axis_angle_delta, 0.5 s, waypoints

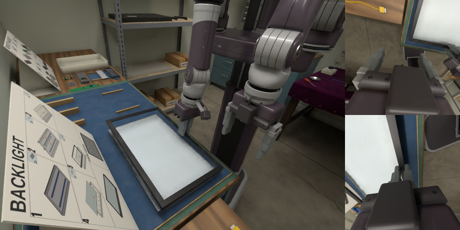R 412 -54 890, 6 -7 -100, -97 25 -7, 14. L 464 159 1011, 1 1 -100, -26 -97 -1, 94. Base. Camera 841 212 1306, -66 -50 -57, -63 78 5

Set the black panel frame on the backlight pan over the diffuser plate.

right position: 0.1 -0.5 -1.7; rotation: 0.81 0.34 -0.48 2.1; gripper: 0.0
left position: 0.0 0.0 0.0
base: 0.0 0.0 0.0
